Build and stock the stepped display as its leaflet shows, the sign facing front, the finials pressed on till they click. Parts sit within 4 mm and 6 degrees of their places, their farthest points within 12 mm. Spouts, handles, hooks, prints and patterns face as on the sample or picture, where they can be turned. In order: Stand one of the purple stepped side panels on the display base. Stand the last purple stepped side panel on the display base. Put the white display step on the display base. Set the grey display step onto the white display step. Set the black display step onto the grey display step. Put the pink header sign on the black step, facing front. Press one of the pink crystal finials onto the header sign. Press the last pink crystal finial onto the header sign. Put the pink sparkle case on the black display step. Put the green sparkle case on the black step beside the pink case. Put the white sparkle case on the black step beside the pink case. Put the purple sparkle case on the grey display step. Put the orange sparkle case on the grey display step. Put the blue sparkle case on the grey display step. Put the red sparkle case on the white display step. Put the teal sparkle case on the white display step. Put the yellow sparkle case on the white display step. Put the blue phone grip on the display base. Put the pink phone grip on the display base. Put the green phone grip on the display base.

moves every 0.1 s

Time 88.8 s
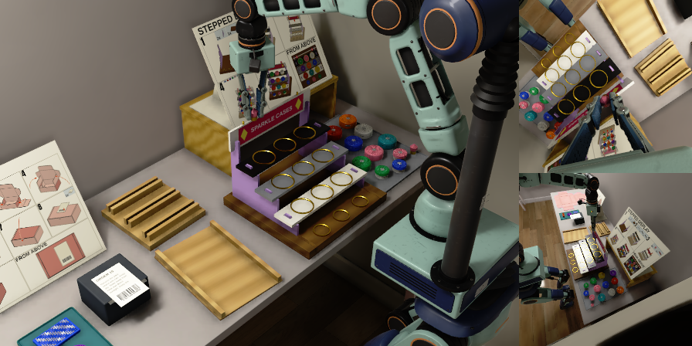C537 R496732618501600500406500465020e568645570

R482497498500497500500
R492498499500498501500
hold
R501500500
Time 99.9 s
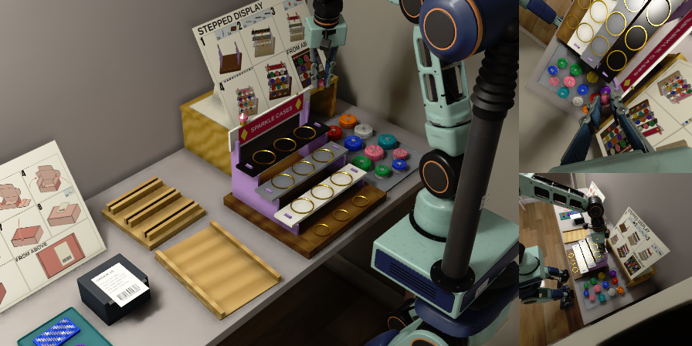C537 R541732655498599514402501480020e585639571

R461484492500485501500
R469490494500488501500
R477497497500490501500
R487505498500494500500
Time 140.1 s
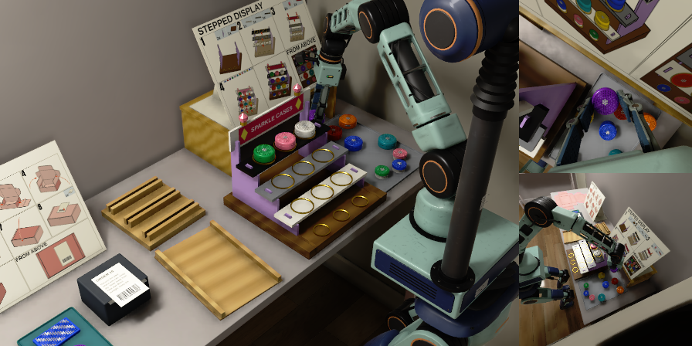C537 R544772680483599500494499600053e570664602

R508452485499492500500
R512459477499488500500
R516468469499484500500
R517480467499482500500
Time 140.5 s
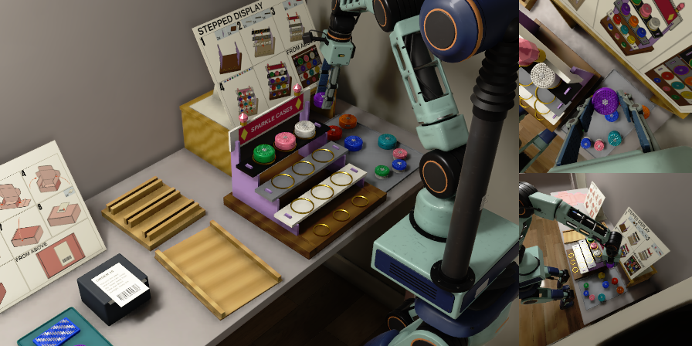C537 R549754670484599497477499597053e576653592

R518490466499482500500
R519498466499481500500
R519501466499481500500
R517503466499482499500
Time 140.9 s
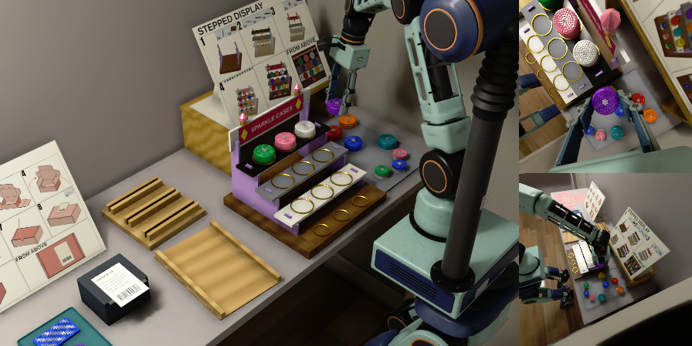C537 R557752655485599492451499587053e583645582

R516505466500482499500
R513506468500482500500
R510505469499482500500
R506505471499482499500
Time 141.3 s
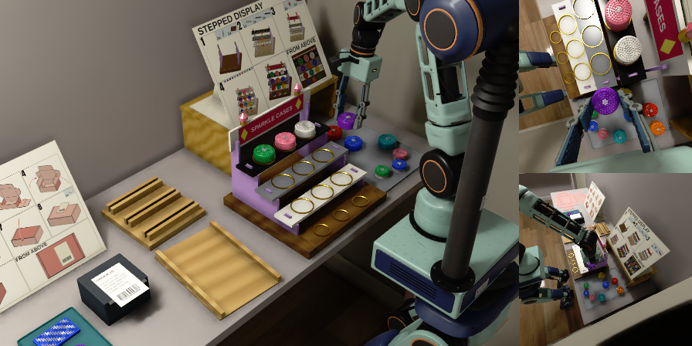C537 R562754641488599489429499570053e588640574

R503506471499481499500
R498505473499481500500
R495505474500482500500
R491505476500482500500
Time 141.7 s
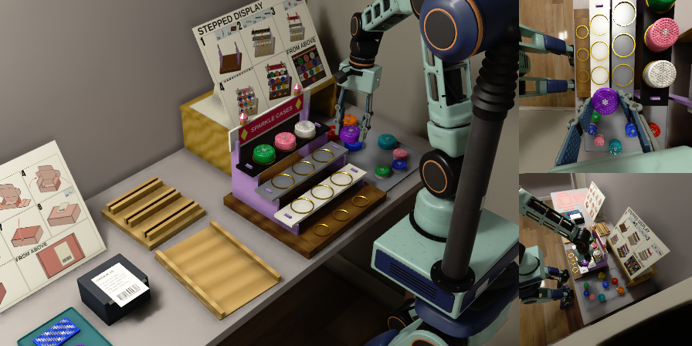C537 R562756629492599486412500547053e589638569

R487505477500482500500
R483506478499482500500
R480506479499482500500
R476505480500482500500
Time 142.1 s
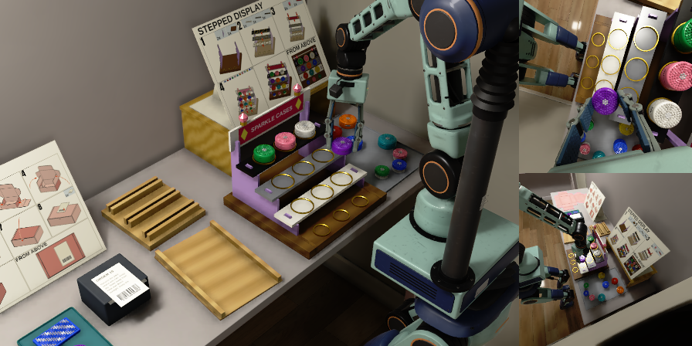C537 R554759619497599484402500521053e588638567

R473505481500482500500
R469505482500481500500
R467506484500481500500
R465505485500482501500
